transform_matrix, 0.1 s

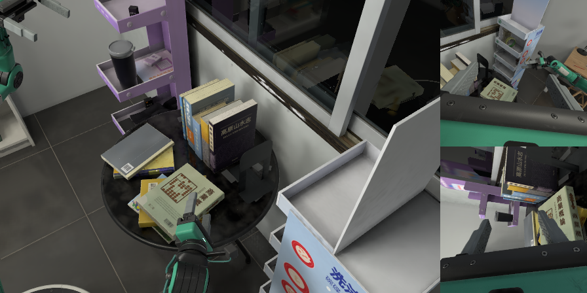R 625 -175 271, 61 77 -17, 20 -37 -91, 76. L 494 252 635, 52 -78 -34, -82 -57 6, 110. Camera 373 -647 1118, 37 55 -75, 83 -56 -1
right matrix: 0.765 0.204 0.610 0.625 -0.518 -0.367 0.772 -0.175 0.382 -0.908 -0.175 0.271; gripper: 0.076
left matrix: 0.241 -0.817 0.525 0.494 -0.248 -0.574 -0.780 0.252 0.938 0.057 -0.341 0.635; gripper: 0.110

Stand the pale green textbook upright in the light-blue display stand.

right matrix: 0.812 0.105 0.574 0.649 -0.516 -0.332 0.790 -0.148 0.274 -0.937 -0.216 0.232; gripper: 0.073
left matrix: 0.239 -0.817 0.525 0.494 -0.248 -0.574 -0.781 0.251 0.939 0.057 -0.340 0.635
